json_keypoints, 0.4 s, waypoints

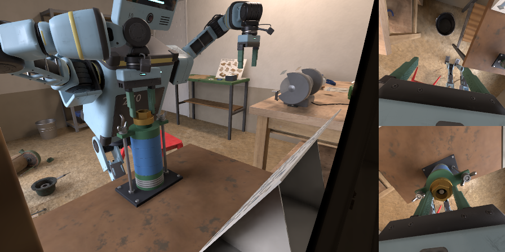R 424 -214 254, 0 -1 -100, -16 -99 1, 50. L 455 335 349, 0 0 -100, 0 -100 0, 110. Base. Camera 935 -555 422, -65 68 -34, 73 68 -2
{"right": {"points": [424.4, -212.4, 374.4, 429.9, -179.2, 254.1, 419.0, -247.8, 254.7]}, "left": {"points": [455.2, 334.9, 469.2, 455.3, 269.9, 349.2, 455.2, 399.9, 349.2]}, "base": [0.0, 0.0, 0.000]}

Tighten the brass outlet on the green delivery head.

{"right": {"points": [430.1, -239.6, 419.8, 435.5, -206.3, 299.4, 425.1, -275.1, 300.1]}, "left": {"points": [454.9, 334.8, 469.5, 455.0, 269.8, 349.5, 455.0, 399.8, 349.5]}, "base": [-0.7, -0.4, 0.000]}
